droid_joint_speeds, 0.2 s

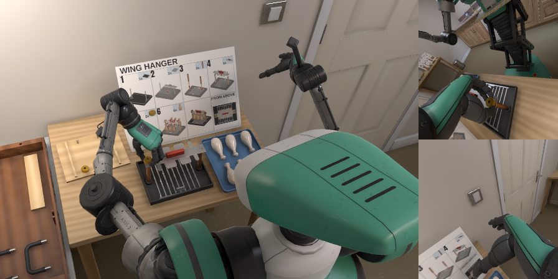R joints 36 28 -9 114 10 -88 89, 596 -271 340, 66 39 -64, 51 -86 0, 96, tips 15 -12 123, 21 106 124, 4 106 125, -13 107 122, -28 104 102. L joints 70 23 -61 49 97 -105 -109, 520 156 130, 1 -1 -100, 70 71 0, 17, tips 14 -30 124, 23 -63 125, 6 -62 124, -10 -42 56, -22 -42 51. Torso joints 357. Base. Camera -262 341 1166, 59 -29 -76, -36 -93 8

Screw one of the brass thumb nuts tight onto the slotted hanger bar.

[0.00, 0.00, -0.01, 0.01, -0.01, -0.01, 0.01, 0.00, 0.000, 0.000, 0.000, 0.000, 0.000, 0.000, 0.000, 0.000, 0.000, 0.000, 0.000, 0.000, 0.000, 0.000, 0.000, 0.09, -0.16, -0.07, -0.24, -0.10, -0.21, -0.47, 0.98, 0.000, 0.000, 0.000, 0.000, 0.000, 0.000, 0.000, 0.000, 0.000, 0.000, 0.000, 0.000, 0.000, 0.000, 0.000, 0.000, 0.000, 0.000, 0.00]
